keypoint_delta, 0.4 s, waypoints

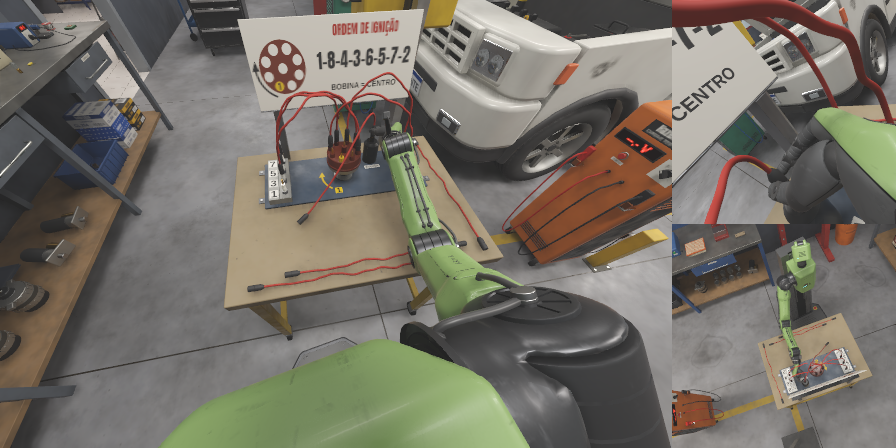R 136 460 704, -56 43 71, 81 10 58, 4, tips 17 34 124, 16 61 125, 7 45 62, -10 43 56. Base. Head -18 56. Camera 599, 0 83 56, 100 0 0

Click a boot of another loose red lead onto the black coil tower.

R499489501499500499506501503t500498500i500502500m500500500r500500500 B500500500
